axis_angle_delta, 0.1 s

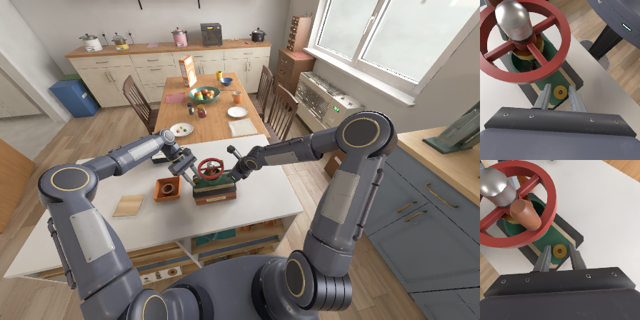R 507 -71 121, 38 40 -83, 73 -69 0, 35. L 512 85 124, -39 -40 -83, -72 69 1, 35. Base. Camera 52 -17 720, 66 -15 -73, -22 -98 0

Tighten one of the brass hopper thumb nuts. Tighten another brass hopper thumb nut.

right position: 0.0 0.1 0.0; rotation: 0.00 0.00 1.00 17.5
left position: 0.0 0.1 0.0; rotation: -0.01 -0.02 1.00 17.5
base: 0.0 0.0 0.0
